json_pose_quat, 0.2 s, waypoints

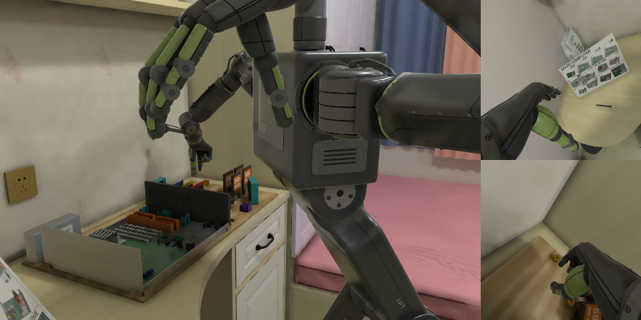R 145 -752 99, 1 0 -100, -50 -86 -1, 22, tips 15 21 124, 15 72 126, 6 43 74, -10 40 66, -22 39 59. L 282 428 474, 0 -2 -100, -100 0 0, 96, tips 15 12 123, 21 -106 124, 4 -106 125, -13 -107 122, -28 -104 102. Base. Camera 356 795 531, -23 -94 -25, -97 24 -1
{"right": {"position": [0.145, -0.752, 0.099], "rotation": [0.002, -0.965, 0.261, -0.006], "gripper": 0.022, "thumb": [0.015, 0.021, 0.124], "index": [0.015, 0.072, 0.126], "middle": [0.006, 0.043, 0.074], "ring": [-0.010, 0.040, 0.066], "little": [-0.022, 0.039, 0.059]}, "left": {"position": [0.282, 0.428, 0.474], "rotation": [0.004, 0.708, -0.706, 0.007], "gripper": 0.096, "thumb": [0.015, 0.012, 0.123], "index": [0.021, -0.106, 0.124], "middle": [0.004, -0.106, 0.125], "ring": [-0.013, -0.107, 0.122], "little": [-0.028, -0.104, 0.102]}, "base": [0.000, 0.000, 0.000]}

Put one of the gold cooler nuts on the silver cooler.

{"right": {"position": [0.118, -0.792, 0.076], "rotation": [0.002, -0.948, 0.319, -0.006], "gripper": 0.021, "thumb": [0.015, 0.022, 0.125]}, "left": {"position": [0.282, 0.427, 0.475], "rotation": [0.005, 0.708, -0.706, 0.007]}}
